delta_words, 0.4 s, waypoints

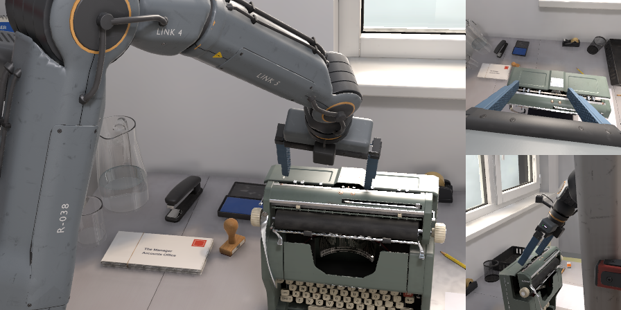R 112 694 1116, 4 84 54, 97 11 -24, 128. Camera 1764, -3 50 86, 100 7 0

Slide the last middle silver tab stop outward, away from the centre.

R right 12 near 3 tipaway 0 open 1
